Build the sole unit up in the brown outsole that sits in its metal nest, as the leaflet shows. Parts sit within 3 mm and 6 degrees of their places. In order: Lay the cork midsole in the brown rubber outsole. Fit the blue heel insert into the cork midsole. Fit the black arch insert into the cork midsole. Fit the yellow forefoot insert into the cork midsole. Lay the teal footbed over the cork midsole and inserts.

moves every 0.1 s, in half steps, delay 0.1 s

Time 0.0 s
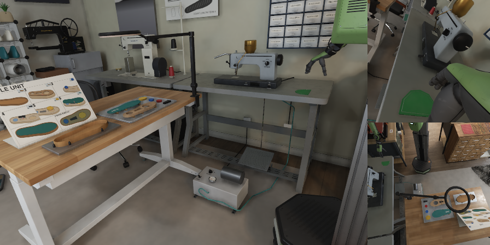C523 R709580617500600500446500584096t515488623i521606624m504606625r487607622e755473568

hold
Rm500498500
Ri498500500m500481499r500489501
Ri496500500m500456485r500458494
Ri495500500m502444462r502436467
Rm502457456r503447447
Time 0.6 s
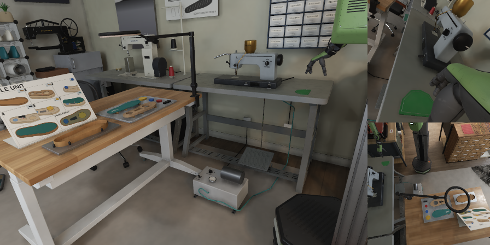C523 R709580617500600500446500584081t515488623i518606624m504563611r488565615e755473568

Ri498500500m502481467r502476456
Rr501496477
Rm500499493r500499493
Rt500501500i499499500m500500496r500500495
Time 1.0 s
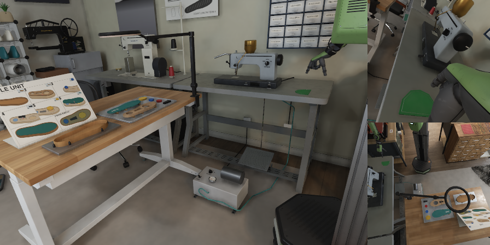C523 R709580617500600500447500584072t515488623i516605624m506544577r490540570e755473568

R499498498499496504500t500509501i499491501
R497496495498490508500t500512501i500489501
R498492493498484514500t500515501i500485501
R499490489499478523500t500513500i500487500
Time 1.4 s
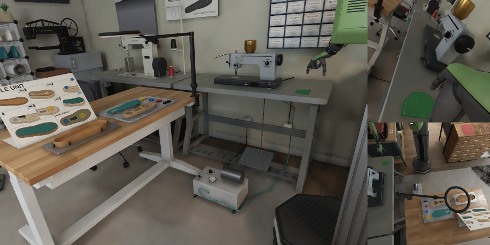C523 R708579616492600498439497579051t515502624i515591625m506544575r490540566e758475565

R498490485503474526500t500513500i500487500
R499492481505474526500t500514500i500488500
R500494479507472525500t500513500i500488500
R501496477510472524500t500511500i500488500
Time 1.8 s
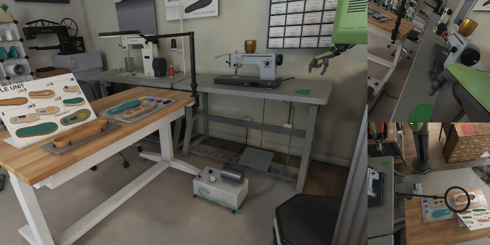C523 R707577613476597499428483567030t515516624i515577625m506544575r490540566e767485555

R501496475513472520500t500509500i500495500
R504498474515472519500t500501500i500495500
R507500471517472520500t500502500
R508500467518472518500
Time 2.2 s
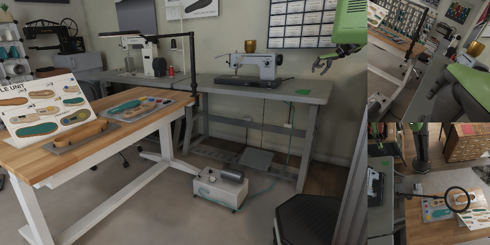C523 R707577607461592503420465548020t515522624i515570625m506544575r490540566e771494548

R508502465518472516500t501508499i501492499m500500498r500500498
R509504463521474515500t500502500i500498500m500500499r500500499
R510504459523474515500t500508498i500492498m500500498r500500498
R511506455525474514500t499498500i499503500m500500501r500500501
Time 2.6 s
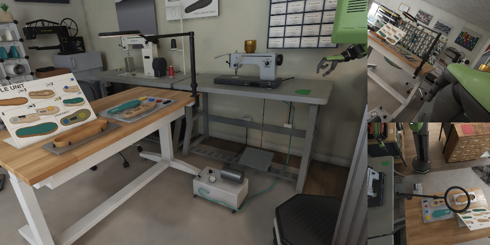C523 R709577598449585509417448521011t515528623i516564624m506544573r490540565e773501543

R514508454526474512500
R515510450526476510500
R518512445526476510500t500498501
R520514441527476508500
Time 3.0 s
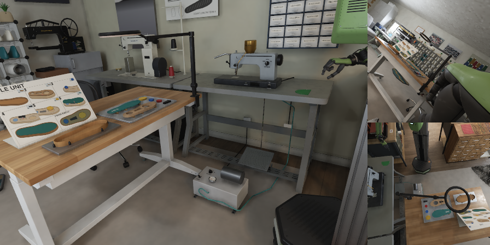C523 R713580588440578516420440495016t515525624i515568625m506544574r490540566e774505538

R523516438527478508500
R524518434527480506500
R522516442524484505500
R516512455518488501500
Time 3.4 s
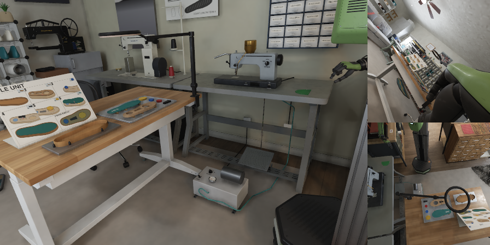C523 R717583575434572522425440473016t515525625i515568625m506544574r490540566e776506533

R510506474510492501500
hold
R501500498
hold
hold
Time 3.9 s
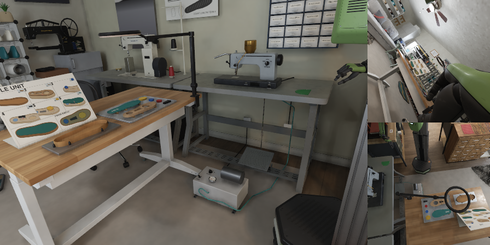C523 R718584573434571523426441470016t515525625i515568625m506544574r490540566e777505532

B500500503
B500500511
B500500522
R498500501 B500500533
B500500544
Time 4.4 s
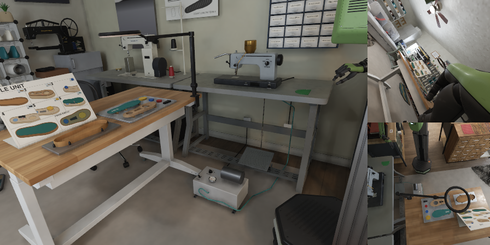C523 R714584575433571520427440466016t515525625i515568625m506544574r490540566e773505538

B500500553
B500500560
R498500499 B500500567
B500500573
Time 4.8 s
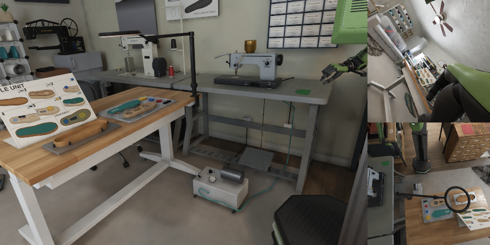C523 R695584580431571508433441455016t515525625i515568625m506544574r490540566e759505554

R498498499 B500500577
B500500579
R498500499 B500500580
B500500579
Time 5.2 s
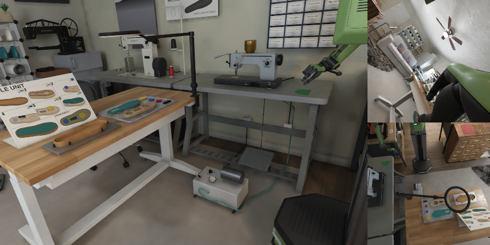C523 R664584581431571490447440439016t515525625i515568625m506544574r490540566e735505572

B500500577
B500500574
B500500568
B500500561
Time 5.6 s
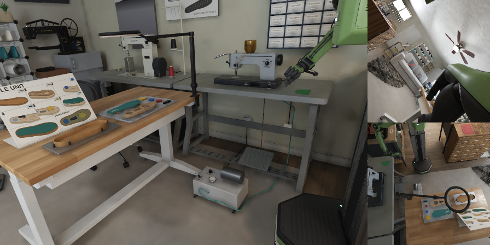C523 R642584577434572477460441430016t515525625i515568625m506544574r490540566e711505583

B500500553
B500500544
R502500501 B500500534
B500500524
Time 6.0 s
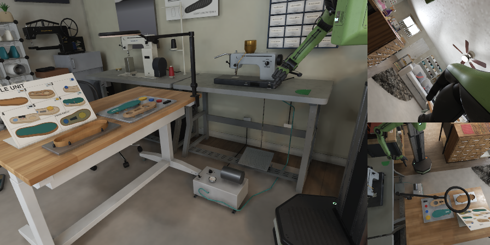C523 R625584571438572467471441425016t515525625i515568625m506544574r490540566e694505587

B500500512
R502500501 B502500504
B508500500
B516500500
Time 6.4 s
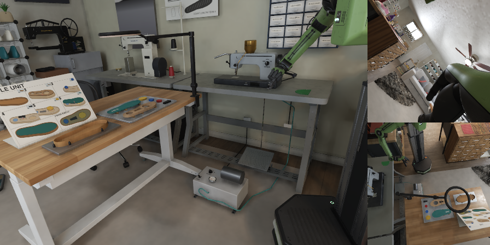C523 R622584570439571465474440424016t515525625i515568625m506544574r490540566e690505588

B524500500
B532500501
B540500501
B547500502
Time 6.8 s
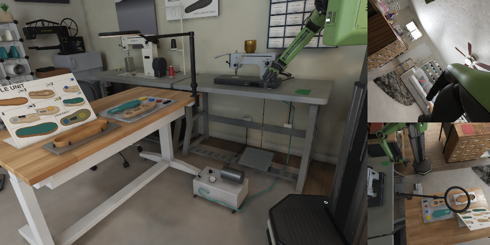C523 R610584572439571465474440424016t515525625i515568625m506544574r490540566e677505590

B553500502
B559500503
B564500503
B567500503
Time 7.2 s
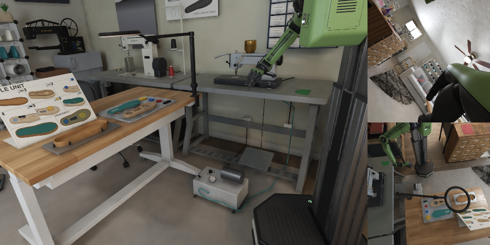C523 R583584575440571464475440424016t515525625i515568625m506544574r490540566e651505593

B569500503
B571500503
B572500503
B571500503
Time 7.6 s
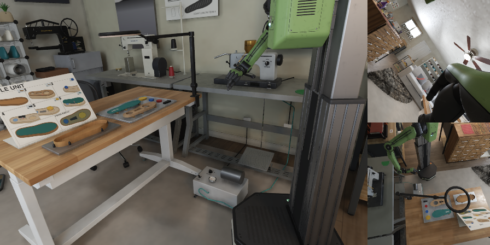C523 R552584579440571464475440424016t515525625i515568625m506544574r490540566e620505598

B569500503
B567500503
B564500503
B560500503
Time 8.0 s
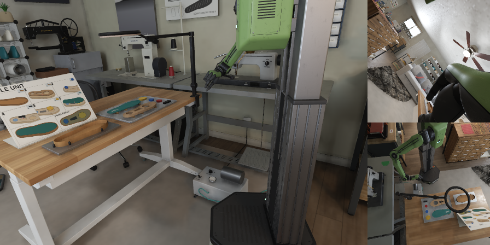C523 R525584582440571463476440423016t515525625i515568625m506544574r490540566e591505602

B554500503
B547500502
B541500502
B534500501
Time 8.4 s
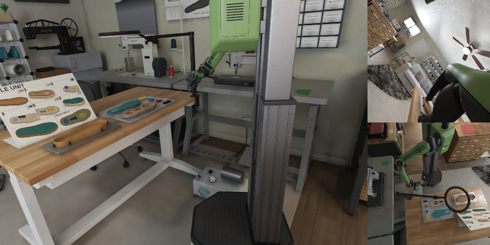C523 R502584585441572463476441423016t515525625i515568625m506544574r490540566e569505605

B526500501
B517500501
B508500500
B505500505
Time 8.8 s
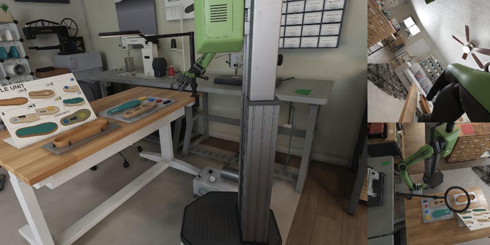C523 R491584586441572463476441423016t515525625i515568625m506544574r490540566e560505606

B511500519
B520501538
R490502499 B526502553
B529502557
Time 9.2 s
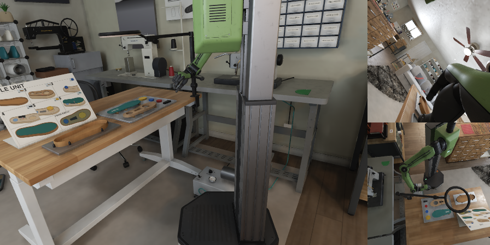C523 R475584580445571457484440421016t515525625i515568625m506544574r490540566e541505607

B526501549
B519501534
B509501517
R508500502
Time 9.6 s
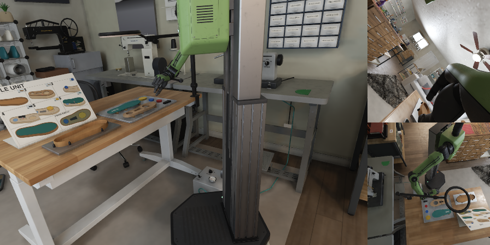C523 R456584572450572451493441420016t515525625i515568625m506544574r490540566e519505606

hold
R502500501
hold
hold
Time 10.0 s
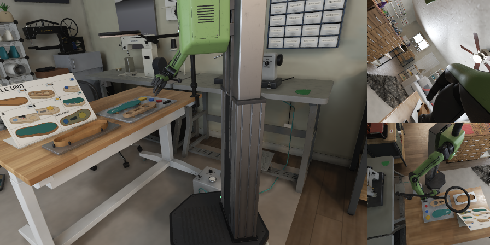C523 R457584573450571451493441420016t515525625i515568625m506544574r490540566e519505606

hold
hold
R492512491505506497500
R480524484511512493500
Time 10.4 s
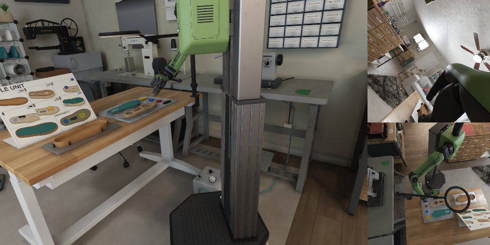C523 R456584573450572452492441420016t515525625i515568625m506544574r490540566e520505606

R471534479515520490500
R465540477520526489500
R464540481524528490500
R464536487528528492500
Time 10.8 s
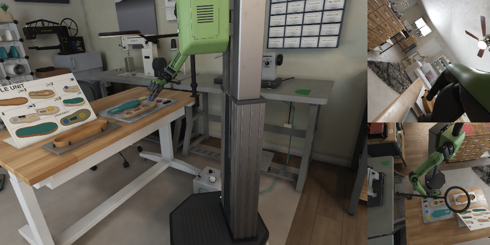C523 R449593568449582473473455415016t515525625i515568625m506544574r490540566e522507605

R464530495529524492500
R466524502531522495500
R470518510533522495500
R472514517535522496500
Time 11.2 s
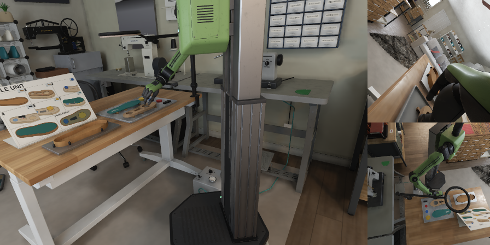C523 R443598569450587497458473413016t515525625i515568625m506544574r490540566e522509605

R471508527534520498500
R470504537532520499500
R472500544534520500500
R476498545534520500500
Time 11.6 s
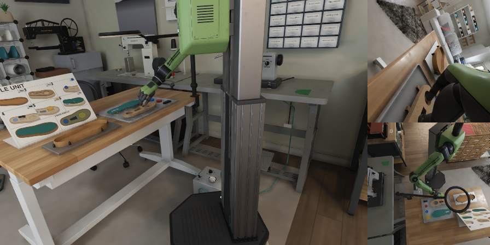C523 R437600577454585526444495417016t515525625i515568625m506544574r490540566e521510605

R480502546527520502500
R484510545518518503500
R491518531505512506500
R496520513494506507500
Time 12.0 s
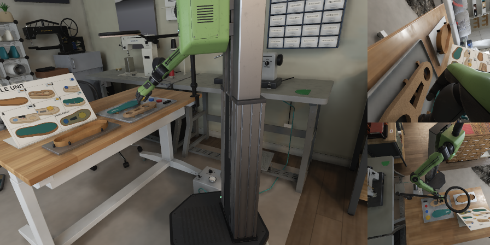C523 R433601588458578546434508426016t515525625i515568625m506544574r490540566e523515602

R499514502
hold
R501500498500500500500
hold
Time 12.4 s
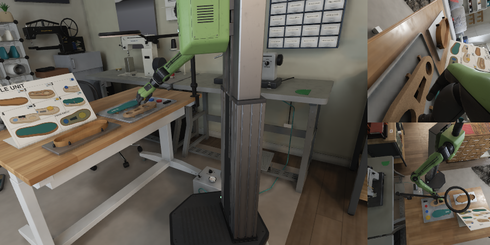C523 R433603588457579544432504427016t515525625i515568625m506544574r490540566e524518601

R500502500500502500500
R500514500496506505500
R498528499493508508500
R499534498497508510500
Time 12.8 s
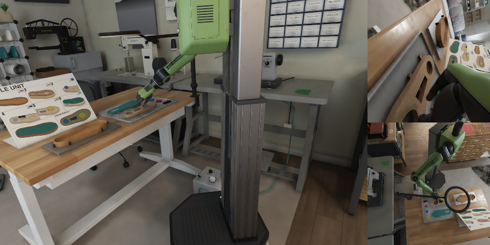C523 R432606588456578544430500429016t515525625i515568625m506544574r490540566e527523597

R501532496502504507500
R501520498
R498506499
R498500499
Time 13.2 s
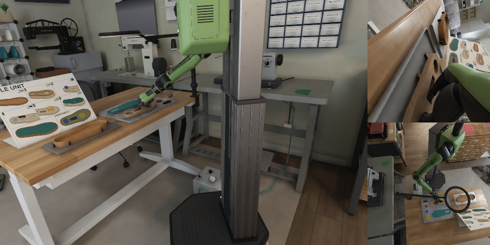C523 R432610588454576545428498430016t515525625i515568625m506544574r490540566e529530593

R500500500500500500500
Rt500506500i500498501
Ri500497501
Rt500506500i500496500
Rt500505500i500493500
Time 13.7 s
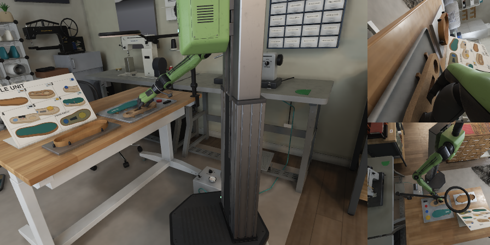C523 R432610588454576545428498430011t515529625i515567626m506544574r490540566e529530593

Rt500505500i500493500
Rt500501499i500498499
Rt501506498i501495498m500500499r500500499
Rt501508497i501493497m500500497r500500497
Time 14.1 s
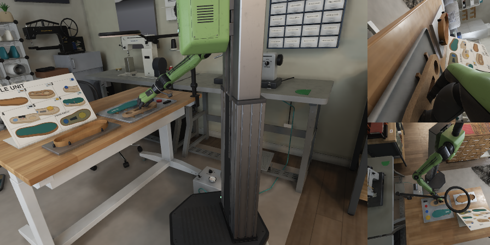C523 R432610588454576545428498430008t515531625i515563626m506544574r490540566e529530593

R500496500i501494498
R498482499501498496500i501494498m500500497r500500497
R497464497502498492500m500500497r500500497
R484452483500506494500m500500497
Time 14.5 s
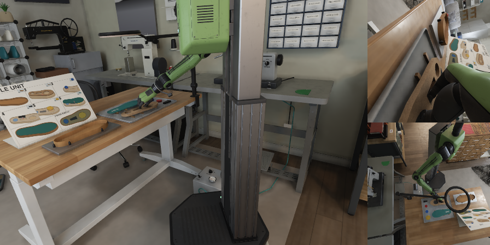C523 R432608588455577545429500430006t515533624i516563625m506544571r490540563e528525596

R469446470499516498500m500500497r500500497
R454454465496526505500
R441470468495532511500m500500497r500501498
R425480478498534512500
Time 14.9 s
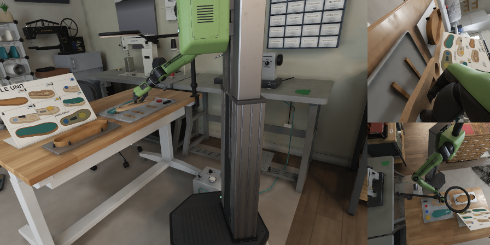C523 R423598582462578550418497443006t515533624i516563625m506544567r490541559e525531593

R414482487504532507500
R423486494508524500500m500500498r500501498
R442490499509514498500
R470492504504506499500
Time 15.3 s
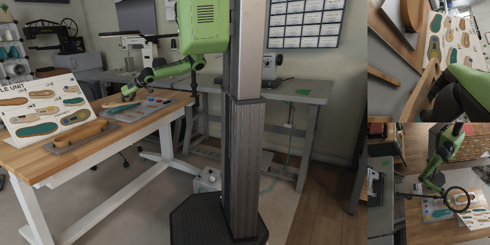C523 R408595580471574560409497459006t515533624i516563625m506544565r490542557e515548579

hold
hold
hold
hold
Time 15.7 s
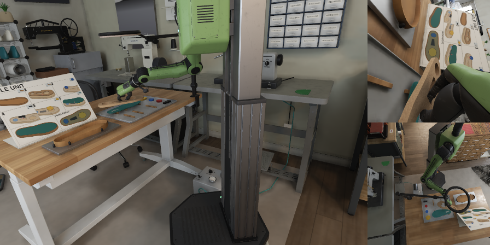C523 R407594581471574560409497460006t515533624i516563625m506544564r490542557e514549578

hold
R500500500 B500500503
B500500513
B500500529
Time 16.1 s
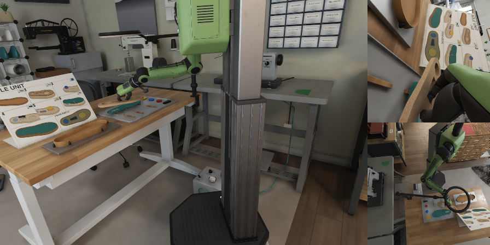C523 R406594579470574560409497458006t515533624i516563625m506544564r490542557e512549578

R499500498 B501500544
R497500497 B500500555
R497500497 B500500563
B499500571
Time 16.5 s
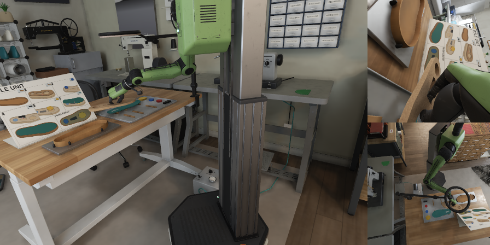C523 R394594562463574556415497447006t515533624i516563625m506544564r490542557e498549574

R501498498 B499500574
B499500573
B500500568
B499500560
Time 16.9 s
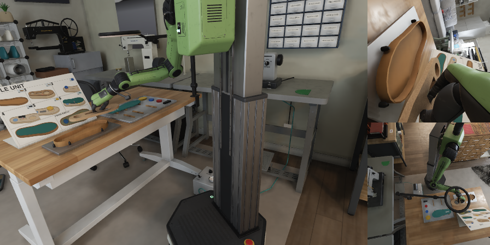C523 R379594526450574545431497428006t515533624i516563625m506544564r490542557e479549564

B499500550
B499500539
B499500524
R501500502
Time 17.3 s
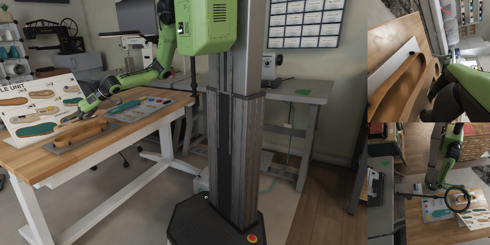C523 R375594508445574539440497420006t515533624i516563625m506544564r490542557e470549557

hold
hold
hold
R500500500
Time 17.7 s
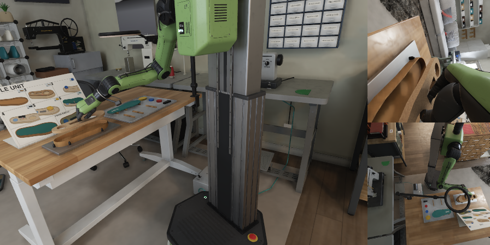C523 R376594508445574539440497420006t515533624i516563625m506544564r490542557e470549558

hold
hold
R500502500
R501516498499500498500
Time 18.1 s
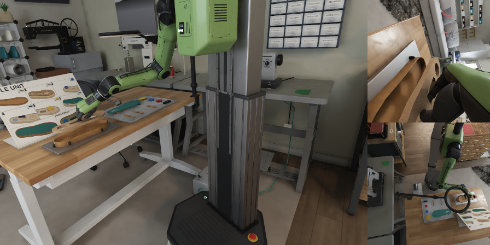C523 R376594509445574539440497420006t515533624i516563625m506544564r490542557e470549558

R499530496497502497500
R500540494497502497500
R500542494497502497500
R501536496499500498500
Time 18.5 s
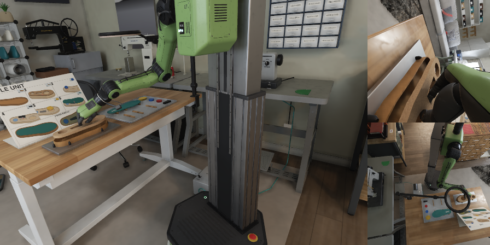C523 R375602508448576538439497421006t515533624i516563625m506544564r490542557e472552553

R501528498499500498500
R500524500
R500520500
R500512500
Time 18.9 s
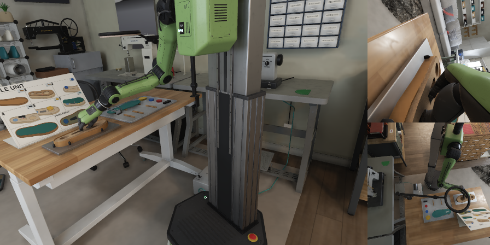C523 R375608508449577537439497421006t515533624i516563625m506544564r490542557e472554551

hold
hold
Rt501504499i501495499
R502498501t500501500i500498500
R502496501t500499500i500501500
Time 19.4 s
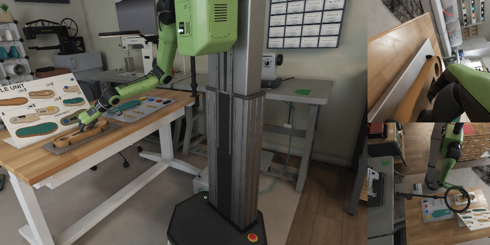C523 R375608508449577537439497421006t515532624i516563625m506544564r490542557e472554551

R500494500t500498500i500502500
R500484500t500497500i500503500
R502472501499500502500t500496500i500504500
R507460511496504501500t500487500i500511500m500499504r500499504
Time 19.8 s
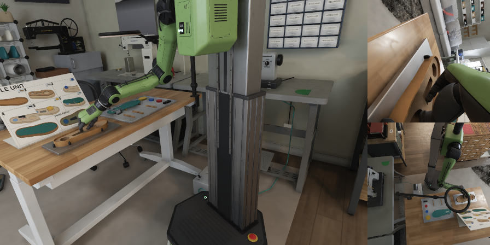C523 R376604508448577537438496421012t515528624i516567625m506544564r490542557e472553552

R514456523492510500500m500500506r500499505
R518468545489516495500i499508500m500499507r500499505
R520484566490522491500t500496500m500500506r500499505
R517496576495524490500r500499504
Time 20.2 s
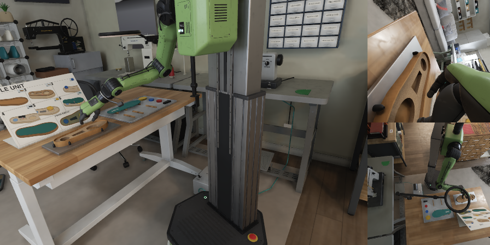C523 R380598519457582538428494430027t515518624i515577625m506543572r490540564e471543565

R512500572500522492500
R506500558504518493500m500500501r500500502
R503500540506512495500
R502500521
